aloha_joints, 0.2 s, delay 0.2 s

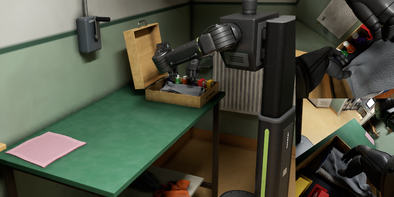R joints 56 48 -73 112 91 -63 -46, 401 -91 924, 0 -2 -100, -18 98 -2, 26, tips 12 20 105, 20 59 106, 5 59 106, -9 33 55, -18 33 50. L joints 64 12 -73 73 75 -63 -25, 536 -65 924, -2 10 -100, -19 98 10, 26, tips 12 -20 104, 20 -58 105, 5 -58 105, -9 -34 55, -18 -33 50. Torso joints 777. Base. Camera -699 1599 1532, 61 -72 -33, -77 -64 -4
[1.121, 0.205, -1.281, 1.274, 1.314, -1.105, -0.439, 0.32, 0.012, -0.020, 0.104, 0.020, -0.058, 0.105, 0.005, -0.058, 0.105, -0.009, -0.034, 0.055, -0.018, -0.033, 0.050, 0.977, 0.844, -1.280, 1.957, 1.586, -1.093, -0.806, 0.32, 0.012, 0.020, 0.105, 0.020, 0.059, 0.106, 0.005, 0.059, 0.106, -0.009, 0.033, 0.055, -0.018, 0.033, 0.050, 0.777, 0.000, 0.000, 0.000]

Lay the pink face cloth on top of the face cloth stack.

[1.131, 0.233, -1.270, 1.313, 1.321, -1.123, -0.428, 0.32, 0.012, -0.021, 0.104, 0.020, -0.058, 0.105, 0.005, -0.058, 0.105, -0.009, -0.034, 0.055, -0.017, -0.033, 0.050, 0.986, 0.836, -1.266, 1.970, 1.602, -1.096, -0.788, 0.32, 0.012, 0.020, 0.105, 0.020, 0.059, 0.106, 0.005, 0.059, 0.106, -0.009, 0.033, 0.055, -0.018, 0.033, 0.050, 0.777, 0.000, 0.000, 0.000]
